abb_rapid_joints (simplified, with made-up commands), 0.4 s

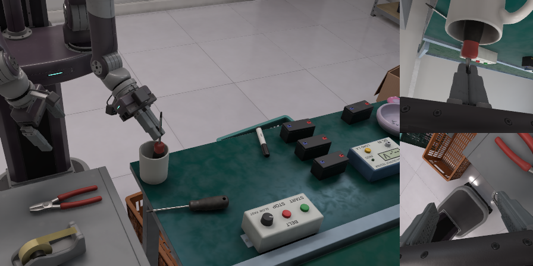R joints -16 27 8 106 37 42 112, 420 6 897, -7 40 -91, 81 -51 -28, 94. L joints -3 28 11 127 33 -45 -9, 532 248 905, 76 34 -55, -41 91 0, 5. Torso joints 616. Camera 1373 -101 1633, -68 38 -62, 43 90 8
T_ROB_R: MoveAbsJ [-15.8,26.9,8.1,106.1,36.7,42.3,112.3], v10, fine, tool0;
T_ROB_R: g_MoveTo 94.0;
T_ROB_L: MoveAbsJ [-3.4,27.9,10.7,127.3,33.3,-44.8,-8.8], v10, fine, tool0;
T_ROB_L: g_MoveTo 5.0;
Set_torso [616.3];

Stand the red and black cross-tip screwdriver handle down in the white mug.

T_ROB_L: MoveAbsJ [-3.1,30.7,12.4,125.8,31.4,-47.4,-6.5], v50, fine, tool0;
T_ROB_L: g_MoveTo 0.0;
